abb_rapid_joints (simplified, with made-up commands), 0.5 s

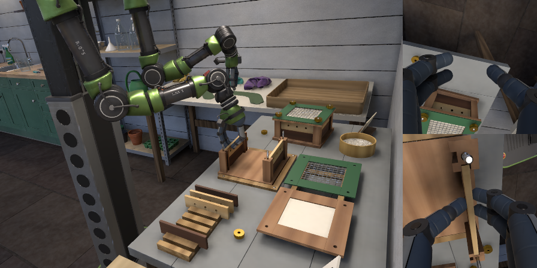R joints -34 7 92 -23 -76 -130, 473 10 93, -13 5 -99, -96 24 14, 5, tips 0 -11 145, 12 10 147, -12 11 147. L joints 19 -4 121 -37 -97 -124, 404 399 203, 0 0 -100, 8 100 0, 41, tips 0 30 145, 12 -29 146, -12 -29 146. Torso joints 788. Base. Camera 715 -913 565, -32 86 -40, 95 31 -10
T_ROB_R: MoveAbsJ [-33.8,6.6,91.7,-23.5,-76.2,-130.5], v10, fine, tool0;
T_ROB_R: g_MoveTo 4.6;
T_ROB_R: Set_thumb [0.0,-11.3,145.2];
T_ROB_R: Set_index [11.5,10.3,146.9];
T_ROB_R: Set_middle [-11.5,10.6,147.1];
T_ROB_L: MoveAbsJ [18.6,-3.7,121.1,-36.5,-97.4,-124.5], v10, fine, tool0;
T_ROB_L: g_MoveTo 41.2;
T_ROB_L: Set_thumb [0.0,29.7,145.3];
T_ROB_L: Set_index [11.5,-28.5,146.4];
T_ROB_L: Set_middle [-11.5,-28.6,146.3];
Set_torso [788.4];
Set_base [0.0,0.0,0.0];

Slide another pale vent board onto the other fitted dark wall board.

T_ROB_R: g_MoveTo 12.3;
T_ROB_R: Set_thumb [0.0,-14.3,144.2];
T_ROB_R: Set_index [11.5,15.5,146.1];
T_ROB_R: Set_middle [-11.5,15.8,146.3];
T_ROB_L: Set_thumb [0.0,29.8,145.3];
T_ROB_L: Set_index [11.5,-28.6,146.3];
T_ROB_L: Set_middle [-11.5,-28.8,146.2];
